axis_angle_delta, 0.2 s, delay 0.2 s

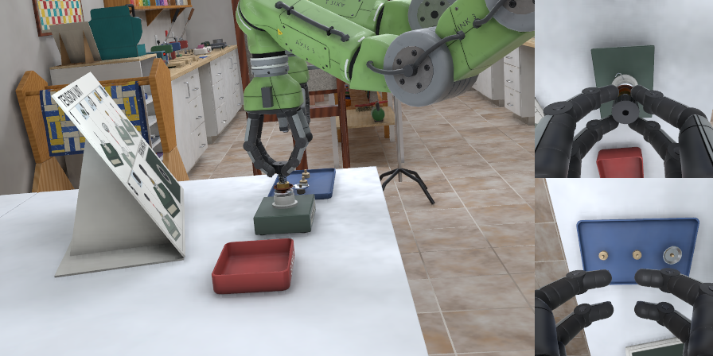R 499 -375 1020, 0 0 -100, 0 100 0, 20, tips 18 -18 130, 18 18 130, -18 18 130, -18 -19 131. L 504 -122 1010, 0 0 -100, -100 8 0, 12, tips 19 14 146, 18 -13 146, -18 -13 146, -18 13 146. Base. Camera 356 984 1262, 15 -96 -24, -99 -13 -10

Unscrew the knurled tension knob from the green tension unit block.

right position: 0.0 0.0 0.0; rotation: 0.90 -0.44 -0.03 0.1; gripper: 2.0; thumb: 0.0 0.0 0.0; index: 0.0 -0.1 0.0; middle: 0.0 -0.1 0.0; ring: 0.0 0.0 -0.1
left position: -0.1 0.0 0.0; rotation: 0.00 0.00 -1.00 40.5; gripper: 1.9; thumb: 0.0 0.3 0.1; index: 0.0 -0.4 0.1; middle: 0.0 -0.5 0.1; ring: 0.0 0.6 0.0
base: 0.0 0.0 0.0
